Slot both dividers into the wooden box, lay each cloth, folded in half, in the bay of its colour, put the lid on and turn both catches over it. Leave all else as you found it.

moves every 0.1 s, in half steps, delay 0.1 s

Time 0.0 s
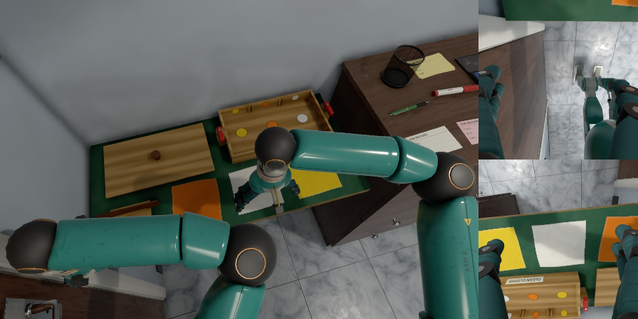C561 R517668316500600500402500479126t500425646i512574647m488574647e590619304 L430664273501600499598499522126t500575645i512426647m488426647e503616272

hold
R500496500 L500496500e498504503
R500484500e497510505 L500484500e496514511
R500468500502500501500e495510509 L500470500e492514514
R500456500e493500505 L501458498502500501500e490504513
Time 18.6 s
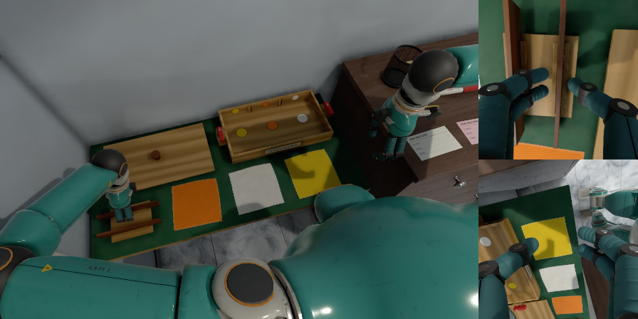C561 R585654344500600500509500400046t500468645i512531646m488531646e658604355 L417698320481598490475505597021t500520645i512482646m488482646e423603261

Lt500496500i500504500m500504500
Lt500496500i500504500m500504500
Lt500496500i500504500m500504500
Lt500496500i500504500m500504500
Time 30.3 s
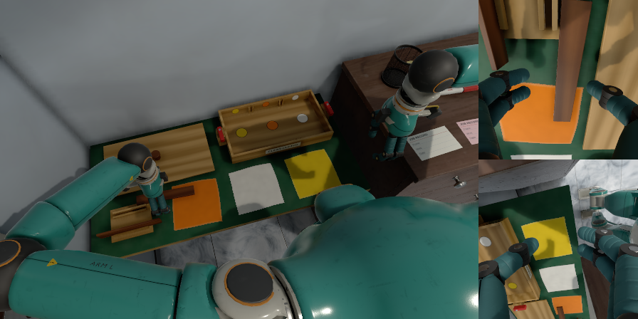C561 R585654344500600500509500400046t500468645i512531646m488531646e658604355 L443698329500600501478499598064t500541640i512460641m488460641e423605265

hold
hold
hold
L500508500
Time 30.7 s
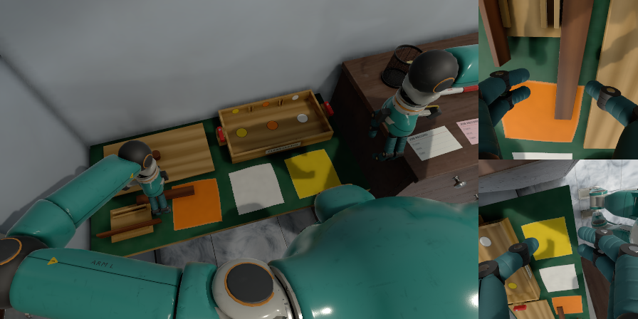C561 R585654344500600500509500400046t500468645i512531646m488531646e658604355 L443698329500600500478500598064t500541640i512460641m488460641e423605265

L501518498
L501522498
L500520500
L497518503
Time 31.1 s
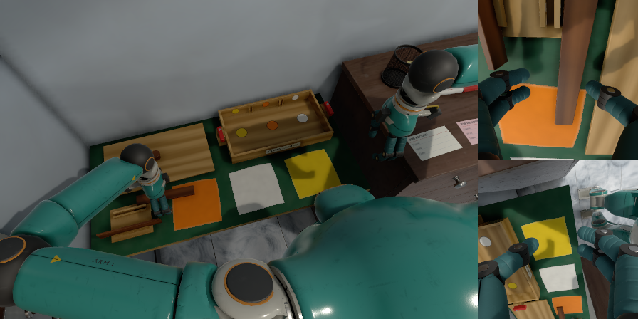C561 R585654344500600500509500400046t500468645i512531646m488531646e658604355 L443701329501600500478500598064t500541640i512460641m488460641e423607266

L498516508
L497510512
L495504517
L494500521
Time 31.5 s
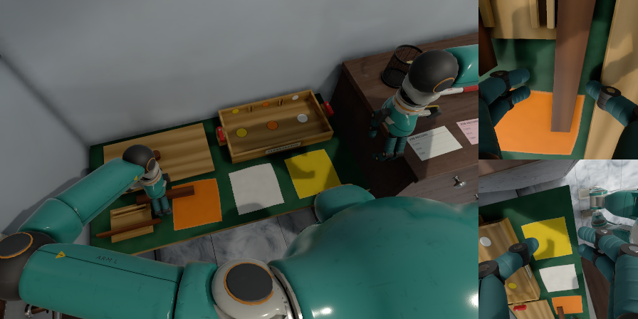C561 R585654344500600500509500400046t500468645i512531646m488531646e658604355 L443704331501600500478501598063t500540640i512460641m488460641e423609268

L494498523t500503501
L494498523t500505501
L495500517t500506501
L496500505t500506501
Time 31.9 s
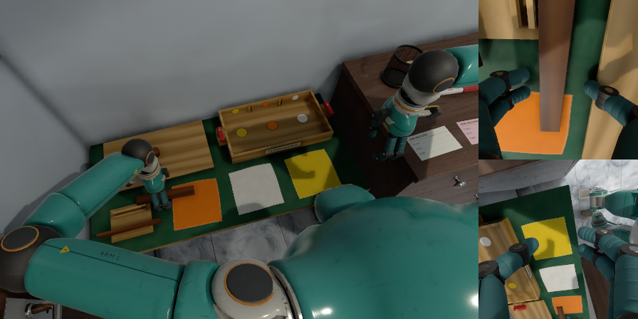C561 R585654344500600500509500400046t500468645i512531646m488531646e658604355 L442704335501600500478500598061t500538640i512460641m488460641e424610271

L496498493t500506501
L495498482
L493498479
L495500486t500499500
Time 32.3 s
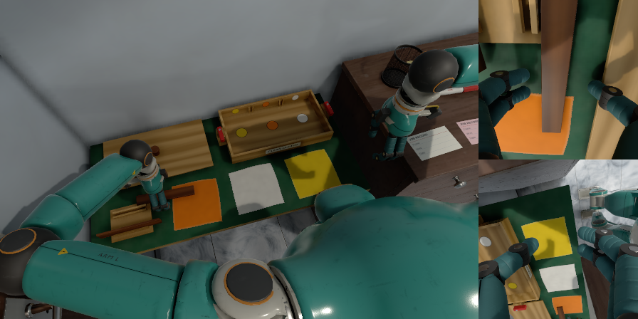C561 R585654344500600500509500400046t500468645i512531646m488531646e658604355 L441703333501600500478500598067t500544641i512460641m488460641e423610270

L499500496t500498499
Lt500497499
hold
Lt500497497i500504494m500505494
Lt500492492i500511489m500511489
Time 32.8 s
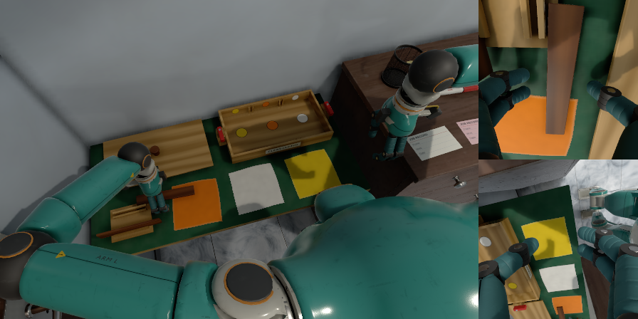C561 R585654344500600500509500400046t500468645i512531646m488531646e658604355 L440703332501600500478500598064t500541640i512460641m488460641e423609268

L501502498t500490494i500501500m500501500
L501502498502502501500t500495500i500501502m500501502
L501502498t500502500i500503496m500503496
L500504500502502501500t500502497i500503493m500503493
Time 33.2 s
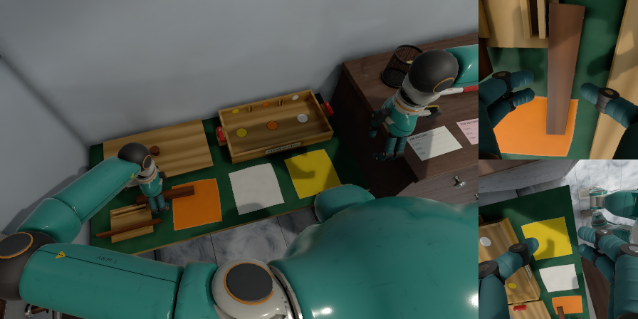C561 R585654344500600500509500400046t500468645i512531646m488531646e658604355 L440704332500600500479500598050t500532634i512465638m488465638e423609268

L500506500i500502494m500502494
L502508499501502502500t500498496i500502498m500502498
L501508498
L501510498500502500500t500497499
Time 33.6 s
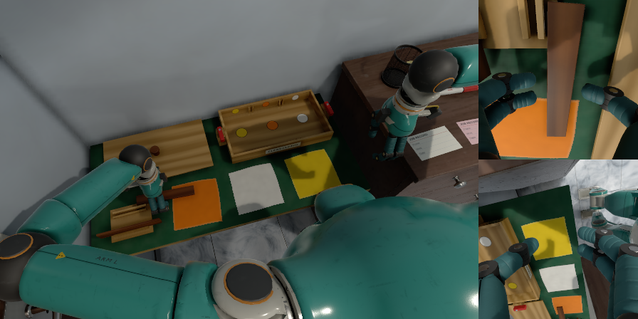C561 R585654344500600500509500400046t500468645i512531646m488531646e658604355 L441705332499600502480498598046t500533630i512470631m488470631e423610268

L500512500t500500502
L499510502t500496500i500504499m500504499
L499506502t500501500i500501500m500501500
L500504500t500497498i500503499m500503499
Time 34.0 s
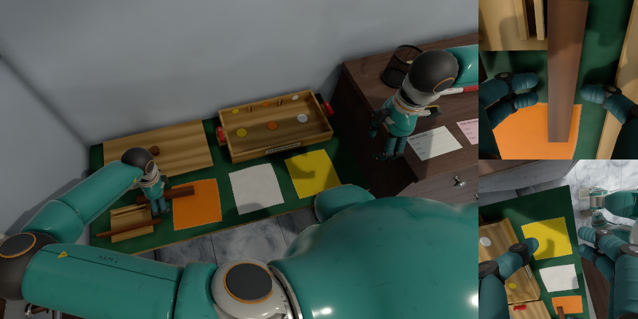C561 R585654344500600500509500400046t500468645i512531646m488531646e658604355 L441707332500600501481498598043t500531631i512472630m488472630e423611268

Lt500500499i500498500m500498500
hold
hold
L500502500
hold
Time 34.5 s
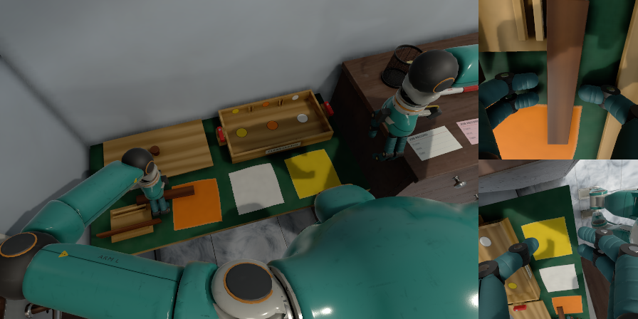C561 R585654344500600500509500400046t500468645i512531646m488531646e658604355 L441707332500600502481498598042t500530629i512472630m488471630e423611268

L500502500
hold
hold
Lt500494500i500504500m500504500
hold
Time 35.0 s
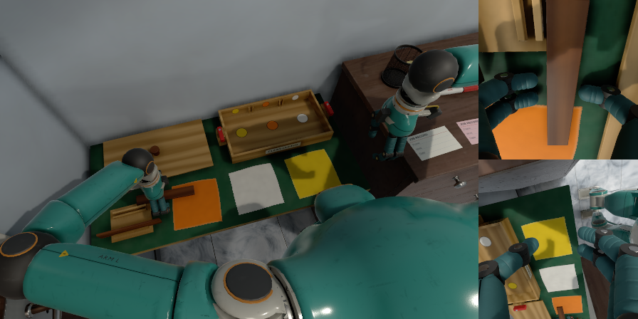C561 R585654344500600500509500400046t500468645i512531646m488531646e658604355 L441708332500600502481498598040t500529629i512472630m488472630e423611268

Li500504500m500504500
Lt500497500i500504500m500504500
Li500504500m500504500
Lt500498500i500504501m500504501
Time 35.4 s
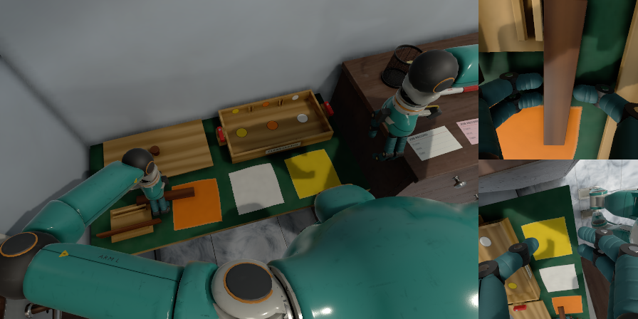C561 R585654344500600500509500400046t500468645i512531646m488531646e658604355 L441708332500600502481498598030t500524629i512477630m488477630e423611268

Lt500498500i500504501m500504501
Lt500501500i500499500m500500501
Lt500499499i500501499m500501499
Lt500498498
Lt500496499i500503499m500503499
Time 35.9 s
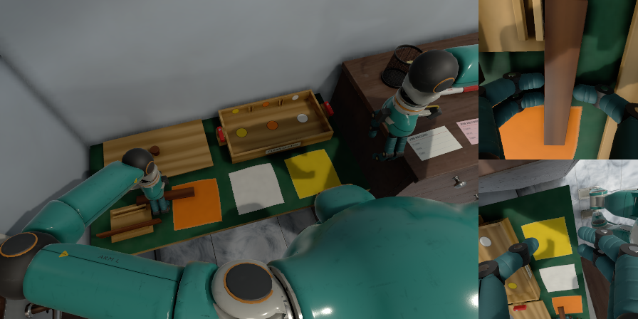C561 R585654344500600500509500400046t500468645i512531646m488531646e658604355 L441708332500600502481498598029t500524630i512478631m488478631e423611268

Lt500497499m500503499
Li500503499
Li500503499m500503499
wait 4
L500492500
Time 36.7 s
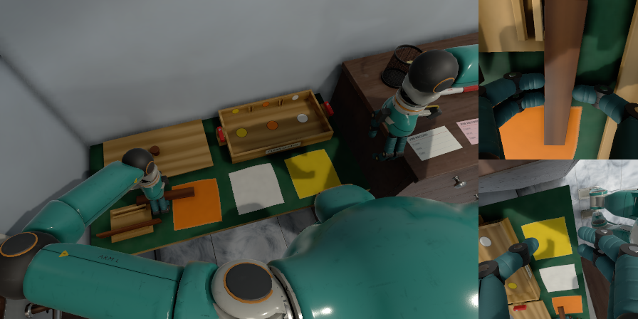C561 R585654344500600500509500400046t500468645i512531646m488531646e658604355 L441708332500600502481498598028t500523629i512479630m488478631e423611268

L500484500
L500480500
L500480500
L500472500
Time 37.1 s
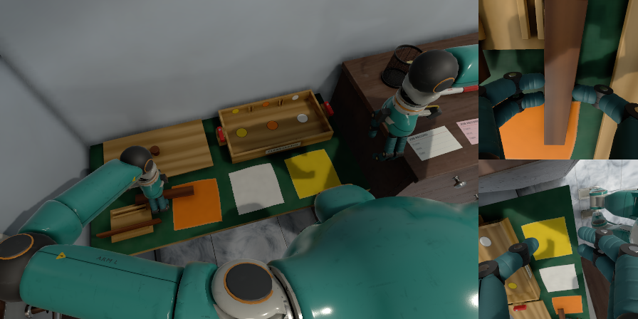C561 R585654344500600500509500400046t500468645i512531646m488531646e658604355 L441705332500600502481498598028t500523629i512479630m488478631e423610268

L500462500e500474494
L502444501
L503430503
L511416507
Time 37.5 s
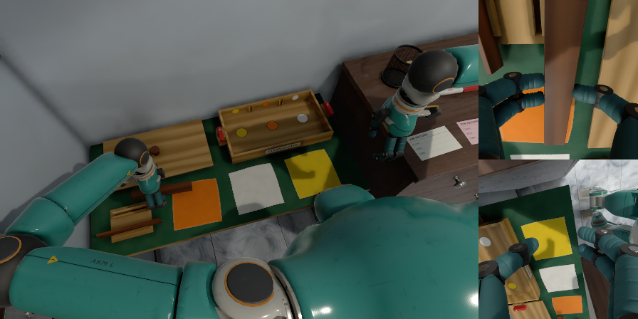C561 R585654344500600500509500400046t500468645i512531646m488531646e658604355 L441695332499600502481498598028t500523629i512479630m488478631e423605266

L519414515500504500500
L537436531501518502500
L552466543501532504500
L564490553501538504500
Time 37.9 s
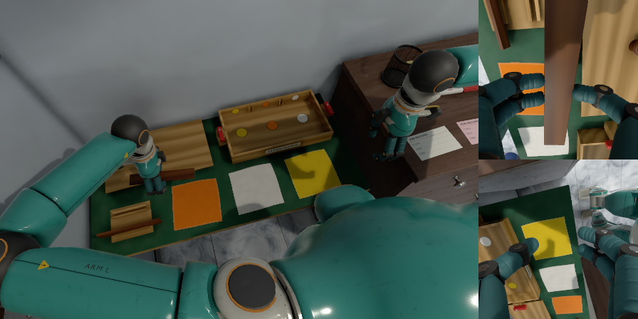C561 R585654344500600500509500400046t500468645i512531646m488531646e658604355 L446679336498600503490497599028t500523629i512479630m488479631e424600266

L571498561503538505500
L574500562504538507500e521514576
L573500559504538507500e527510576
L573500559505538505500
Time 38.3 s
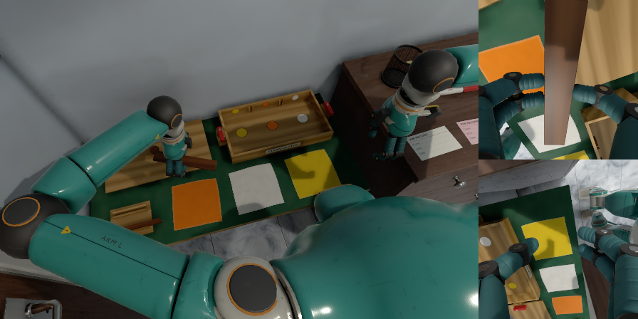C561 R585653344500600500509500400046t500468645i512531646m488531646e658603355 L463679351494600506522495597028t500523629i512479630m488479631e428604285

L573502559503538505500
L573502559502538507500
L572498561504538507500
L573498559505538505500
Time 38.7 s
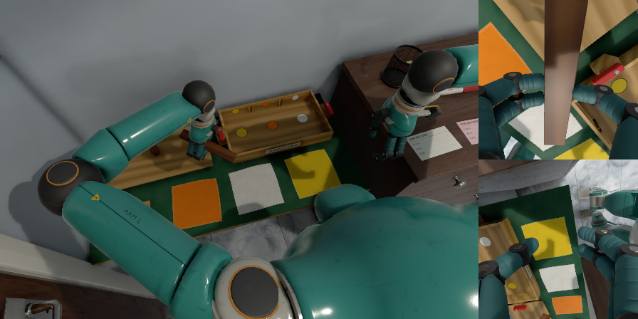C561 R585654344500600500509500400046t500468645i512531646m488531646e658604355 L477679362493599510546495589028t500523629i512479630m488479631e434607297

L571500559503538505500
L571500559503538505500
L573500559505538505500
L573500559504538507500m500504498
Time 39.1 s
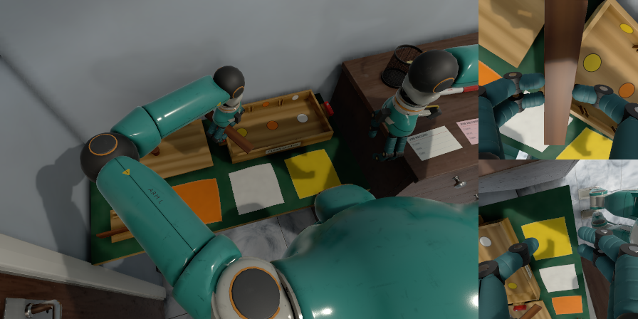C561 R585654344500600500509500400046t500468645i512531646m488531646e658603355 L493679375492599514569495572028t500523629i512479630m488479631e445609311

L573500559504538507500
L571498559505538505500
L571498559505538505500
L567500558504536507500
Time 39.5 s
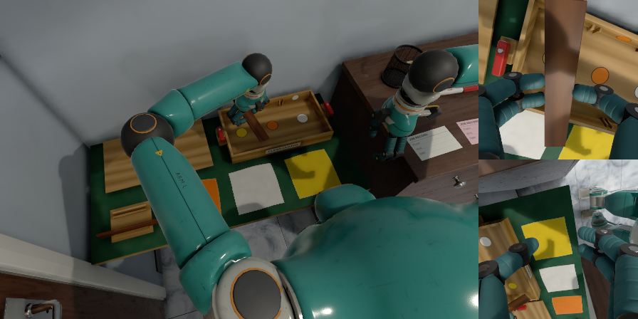C561 R585654344500600500509500400046t500468645i512531646m488531646e658603355 L511679389493598520589497546027t500524629i512479630m488479630e463611325

L564504553503534505500
L551516541503526503500
L534526528503518503500
L517532515501510502500
